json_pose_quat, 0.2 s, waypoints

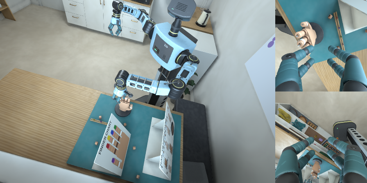R 283 -442 347, 17 13 -98, -98 15 -15, 31, tips 19 -24 131, 19 24 131, -19 23 131, -19 -24 131. L 537 134 242, 0 -4 -100, 92 39 -2, 32, tips 18 24 131, 19 -24 131, -19 -24 131, -19 24 131. Base. Camera 831 595 1051, -43 -44 -79, -83 54 15
{"right": {"position": [0.283, -0.442, 0.347], "rotation": [0.108, -0.652, 0.750, -0.009], "gripper": 0.031, "thumb": [0.019, -0.024, 0.131], "index": [0.019, 0.024, 0.131], "middle": [-0.019, 0.023, 0.131], "ring": [-0.019, -0.024, 0.131]}, "left": {"position": [0.537, 0.134, 0.242], "rotation": [0.011, 0.553, 0.833, -0.017], "gripper": 0.032, "thumb": [0.018, 0.024, 0.131], "index": [0.019, -0.024, 0.131], "middle": [-0.019, -0.024, 0.131], "ring": [-0.019, 0.024, 0.131]}, "base": [0.000, 0.000, 0.000]}

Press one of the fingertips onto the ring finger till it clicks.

{"right": {"rotation": [0.109, -0.648, 0.754, -0.007], "gripper": 0.032, "index": [0.019, 0.025, 0.131], "middle": [-0.019, 0.023, 0.130]}, "left": {"position": [0.542, 0.179, 0.192], "rotation": [0.010, 0.657, 0.753, -0.017], "thumb": [0.018, 0.025, 0.131], "index": [0.019, -0.025, 0.131], "middle": [-0.019, -0.023, 0.131]}, "base": [0.000, 0.000, -0.001]}
